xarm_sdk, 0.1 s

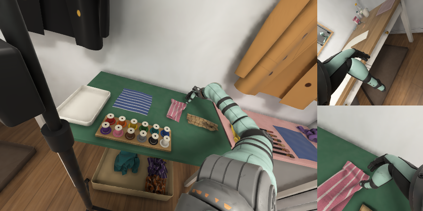R 339 -763 69, 31 17 -94, 42 -91 -3, 41, tips 13 12 105, 18 66 105, 4 65 105. L 666 220 168, 0 0 -100, -99 -16 0, 81, tips 13 10 103, 18 -89 104, 3 -89 105. Base. Head -55 30. Camera 209 -76 501, 32 -71 -63, -78 -57 26
right.set_servo_cartesian([338.7, -762.8, 69.1, -178.2, -20.5, 24.2])
right.set_gripper_position(429)
right.move_thumb(12.8, 12.3, 104.6)
right.move_index(17.6, 66.0, 105.0)
right.move_middle(3.5, 65.4, 105.0)
left.set_servo_cartesian([666.3, 219.8, 168.0, 179.9, -0.1, -80.7])
left.set_gripper_position(850)
left.move_thumb(12.7, 10.3, 103.3)
left.move_index(17.8, -89.0, 104.3)
left.move_middle(3.4, -89.5, 105.3)
base.move(0.0, 0.0, 0.0)
head.move(-55.1, 29.9)

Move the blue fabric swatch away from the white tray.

right.set_servo_cartesian([340.5, -763.1, 72.7, -179.0, -16.6, 23.9])
right.set_gripper_position(428)
right.move_thumb(12.7, 12.5, 104.6)
right.move_middle(3.6, 65.9, 105.0)
left.set_servo_cartesian([666.3, 219.8, 168.1, 179.9, -0.1, -80.7])
base.move(0.0, -0.1, 0.0)
